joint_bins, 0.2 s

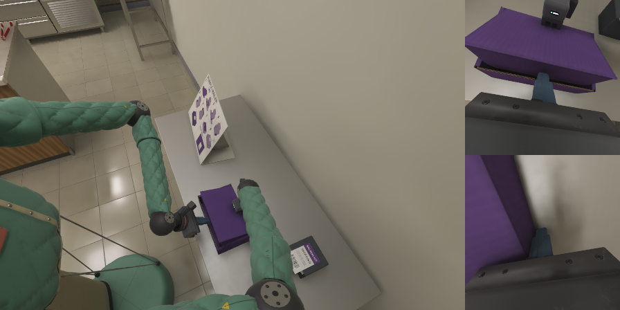R joints 83 17 -124 84 86 -54 -19, 760 0 820, -2 0 -100, 100 -1 -2, 0. L joints 51 32 -98 122 1 -90 97, 578 0 896, 71 -1 -71, -1 -100 0, 0. Torso joints 870. Base. Camera 529 -333 1814, 25 53 -81, 91 -41 2

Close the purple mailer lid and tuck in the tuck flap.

128 128 128 128 128 128 128 1 129 128 132 131 139 126 125 93 128 128 128 128
